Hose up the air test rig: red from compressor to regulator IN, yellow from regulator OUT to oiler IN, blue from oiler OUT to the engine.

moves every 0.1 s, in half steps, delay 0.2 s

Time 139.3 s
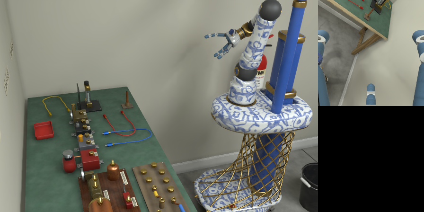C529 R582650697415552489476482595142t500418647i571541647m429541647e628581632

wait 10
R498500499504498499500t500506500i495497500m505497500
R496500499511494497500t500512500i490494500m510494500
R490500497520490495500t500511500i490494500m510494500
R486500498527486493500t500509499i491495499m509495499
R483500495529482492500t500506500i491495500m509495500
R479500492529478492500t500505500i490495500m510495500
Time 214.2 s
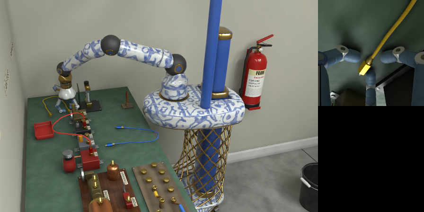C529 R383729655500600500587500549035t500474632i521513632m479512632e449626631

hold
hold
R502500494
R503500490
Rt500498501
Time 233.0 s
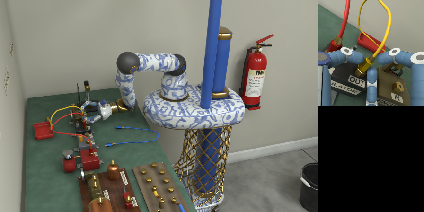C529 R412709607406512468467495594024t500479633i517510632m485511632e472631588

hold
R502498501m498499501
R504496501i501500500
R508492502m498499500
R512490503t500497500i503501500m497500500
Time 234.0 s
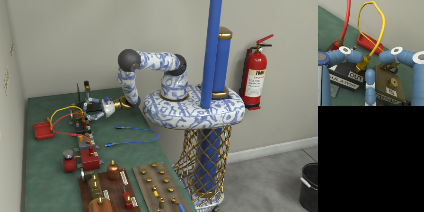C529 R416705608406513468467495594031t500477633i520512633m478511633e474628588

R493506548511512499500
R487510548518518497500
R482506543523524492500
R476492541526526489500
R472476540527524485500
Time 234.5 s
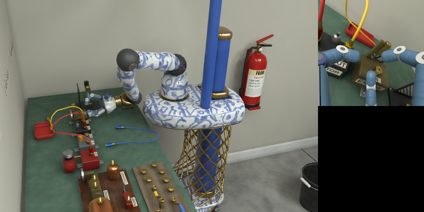C529 R415706619404517478476487596038t500473633i523514633m477514632e472628590

R462458539528518481500e551400527
R455442535529512477500e559388543
R453438526529502477500e554396552
R455442521529492479500e545414556
R460452516531486479500e536434551
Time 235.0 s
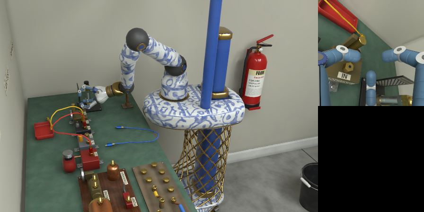C529 R406697629406534499487466593038t500473633i523514633m476514632e482607595

R464462511530482481500e527452545
R469472506528480483500e517466536
R470478504527478485500
R472482503527478485500
R472488503526478482500
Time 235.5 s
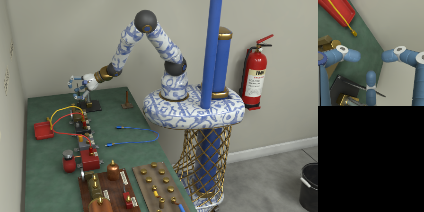C529 R396687633413550497467447578038t500473633i523514633m476514632e490591607

R475492501526478482500
R475494501526476482500
R475498499523474484500
R473500499521474483500
R475506499520474481500
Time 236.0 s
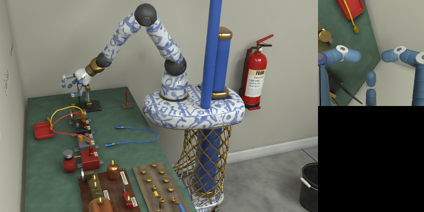C529 R389685633423563494444437554038t500473633i523514633m477514632e490586616

R475508499518472480500e471494569
R473508499516472481500e470502556
R471510498516470481500e467514522
R473518501514470481500
R475524501512470478500
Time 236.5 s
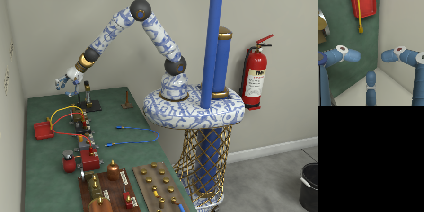C529 R383687632435575489426440530038t500473633i523514633m477514632e483585631

R475526501510468480500
R472528503508466479500
R470532502503466480500
R468536502499466481500
R466542503497466482500
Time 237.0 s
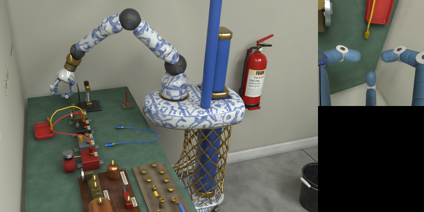C529 R377693632453586482412453501038t500473633i523514633m477514632e472594627

R463546504492466485500
R463550504489468487500
R465550505488468490500
R472544503491478495500
R481536501492488498500
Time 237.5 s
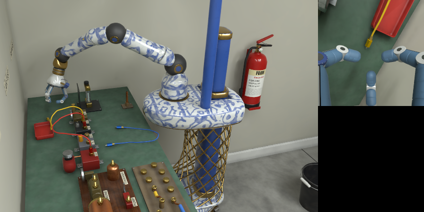C529 R368704633475591468409466475038t500473633i523514633m477514632e455613634

R490518499
hold
hold
hold
hold
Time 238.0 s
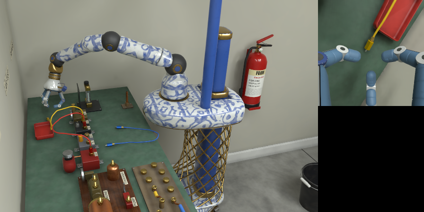C529 R364711633482590461411468467038t500473633i523514633m477514632e448624639

R498512493498498499500t500501500i500499500m501499500
R495528486498496499500t500503500i498498500m502499500
R490546476496496499500t500504499i497498498m503498499
R488556470494494498500t500501500i498499500m501499500
R489554472t500502498i496498498m504498498
R491544479t500499500i500500501m500500501
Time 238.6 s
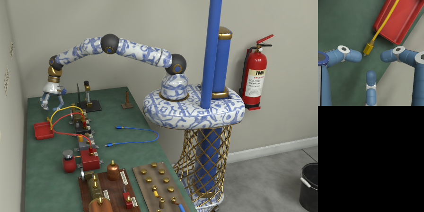C529 R363715631483590459412467466035t500475633i522513633m478513632e447629639

R496528484
R498518491t500499501
R499508496
hold
hold
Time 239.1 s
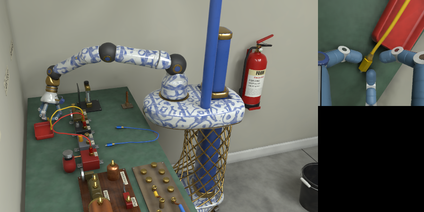C529 R361727625484589457412467464033t500475632i521512633m479512633e444638639

Rt500501500i498499499m502499499
R500500500t500504499i495497498m505497498
Rt500506498i493496496m507496496
Ri493496496m507496496
R500500500t500504499
Rt500503499i497498499m503498499
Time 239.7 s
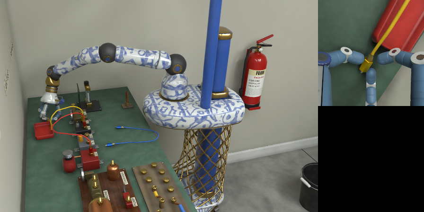C529 R361727624484589457412467464022t500480631i516509630m484509630e444638639

Rt500503499i498499500m503498500
Rt500504499i498499500
Ri497498499m503497499
R502502501t500504499
Rt500505498i497497499m503496498
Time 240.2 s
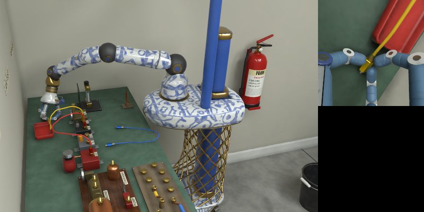C529 R361727624484589457412467464015t500482631i512508629m488509630e444638639

hold
Rm503495498
Rt500505498i499497500
hold
hold
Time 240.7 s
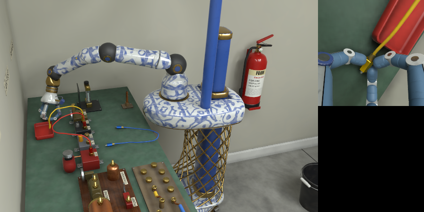C529 R361727625484589457412467464013t500483631i509507629m489509630e444638639

hold
Ri500496499m502494498
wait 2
R501500498
R501496498
R500490500
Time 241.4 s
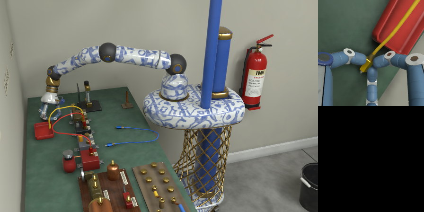C529 R361727625484589457412467464013t500483632i509507629m489509630e444638639

R500484500m501494498
R500478500
R498478499e502486507
R498480499i501497500m500494498
R500482500
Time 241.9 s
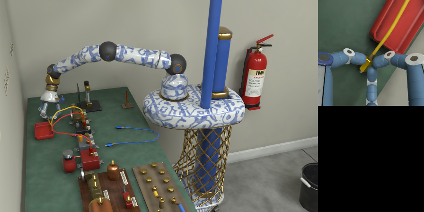C529 R361724624484589457412467464012t500483632i509507629m489508631e445636638

R500488500
hold
hold
hold
R502498501
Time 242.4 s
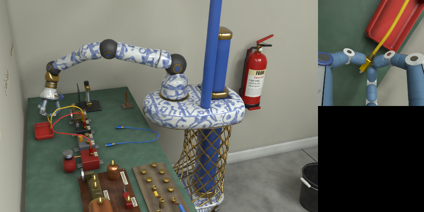C529 R361720624484589457412467464013t500482632i509507629m489508631e445634639

R511490505499504498500
R523480508500510494500
R544468514499518487500
R564456518498522483500
R578446519497528481500
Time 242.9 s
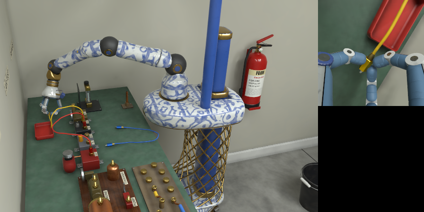C529 R364718626485589457410470469013t500482632i510507630m489508631e446630639

R580442518495530480500i502496500
R577444513490532483500
R569448507486532484500
R562448503483532485500
R556450499480532488500
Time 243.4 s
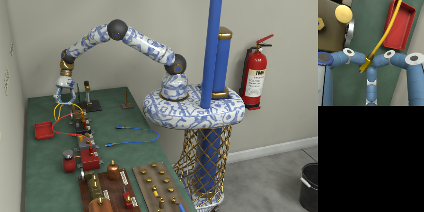C529 R384704630486588456402482496013t500482632i510506630m489508631e457609636

R552450494480532490500
R548448491480532490500
R544448485479530492500
R542448483477530494500
R539448480474530495500
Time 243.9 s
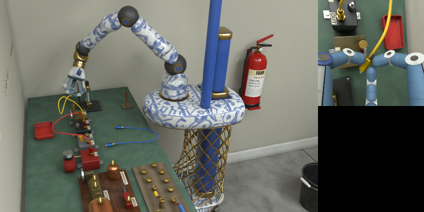C529 R396692629480582447403492524013t500482633i510506630m489508631e469594637

R536450477474528495500
R533448472474528497500
R531448469473526499500
R531446463471526500500
R526446459471526500500
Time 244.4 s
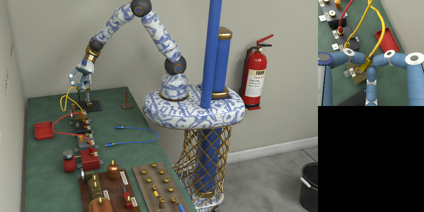C529 R406677622466569436414505551013t500482633i510506630m489508631e484583640

R523446454471524500500
R522446450470522502500t500509495i496499498m503493497
R519446445470522504500
R517444438467522505500t500507496
R515446431467522505500
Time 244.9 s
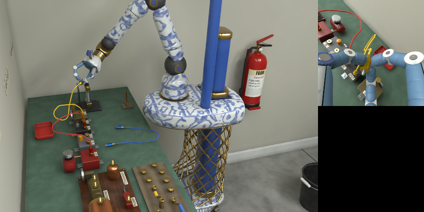C529 R412663610450550430427520566012t500484632i510504629m487508632e499575643

R513450425469522506500
R509454415469522506500
R509458407469524508500
R507474400474526511500
R509496399480530511500
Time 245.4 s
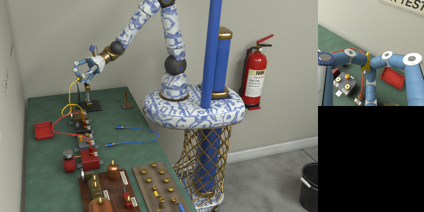C529 R415649590434528430440536571011t500484632i507504628m487508632e511572643

R509524407490532514500
R511546422502534517500
R513562446513532520500
R515570463519530520500
R515574475521526520500
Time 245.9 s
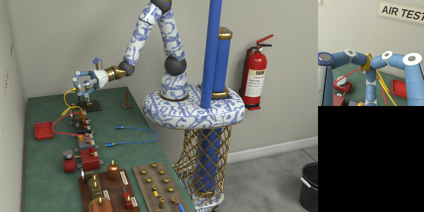C529 R417651569417513446454539580010t500484632i507504628m487508632e506575630

R517580482523524521500
R518588486525524522500m506493495
R521598491524524519500
R524606496520522516500
R522608502517522513500e489612404
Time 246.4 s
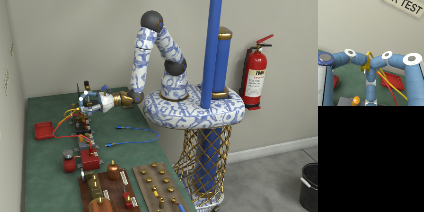C529 R422673563405505471471512595010t500484632i507504628m487508632e497590603

R520602503514520510500
R516592502509518505500
R509566505506512502500
R503542505502506499500t500505497
R499522502
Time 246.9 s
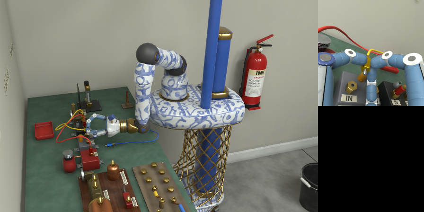C529 R427699563401499488488498599010t500484632i507504628m487509632e494618580

R498508499501500498500
hold
hold
hold
hold
